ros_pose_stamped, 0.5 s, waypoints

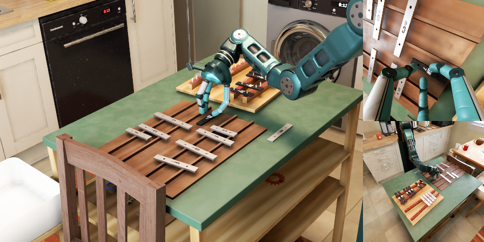R 518 212 44, -10 36 -93, 25 -89 -37, 30, tips 0 -23 153, 20 12 153, -20 12 153. Base. Camera -758 879 802, 80 -36 -48, -43 -90 -5
pose: {position: {x: 0.5177, y: 0.2118, z: 0.0437}, orientation: {x: -0.972, y: -0.136, z: 0.027, w: 0.189}}
gripper: {position: 0.0301}
thumb: {thumb_x: 0.0000, thumb_y: -0.0233, thumb_z: 0.1529}
index: {index_x: 0.0204, index_y: 0.0118, index_z: 0.1527}
middle: {middle_x: -0.0201, middle_y: 0.0116, middle_z: 0.1528}
base: {forward: 0.0000, left: 0.0000, turn_left: 0.000}

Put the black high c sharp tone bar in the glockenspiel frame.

pose: {position: {x: 0.5167, y: 0.2117, z: 0.0269}, orientation: {x: -0.973, y: -0.134, z: 0.027, w: 0.188}}
gripper: {position: 0.0302}
index: {index_x: 0.0200, index_y: 0.0121, index_z: 0.1526}
middle: {middle_x: -0.0201, middle_y: 0.0114, middle_z: 0.1528}
base: {forward: 0.0001, left: 0.0000, turn_left: 0.000}
